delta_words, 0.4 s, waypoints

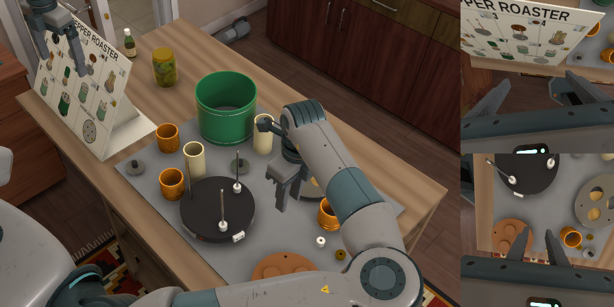R 125 864 621, -2 100 2, 72 1 69, 38. L -451 758 997, 0 100 0, 84 0 -54, 128. Base. Camera 1056, -1 75 66, 100 1 0

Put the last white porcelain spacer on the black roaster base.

R right 99 down 120 near 10 tipaway 12 cw 17 tipleft 8 L right 0 B500500500
